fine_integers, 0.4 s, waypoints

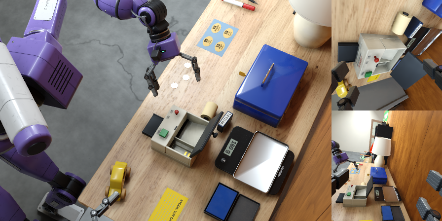R 565 -37 417, 18 98 -7, 98 -18 -4, 128. L 403 448 149, 56 -34 -76, 77 56 31, 128. Camera 770 -311 1470, -24 44 -87, 87 48 1
56511,-3673,41709,-14145,-11311,-12738,12794,40288,44849,14854,12175,21037,-208,12799

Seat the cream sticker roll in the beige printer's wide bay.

56502,-3691,41769,-14130,-11322,-12741,12800,44745,46247,12466,16747,21800,3232,12800
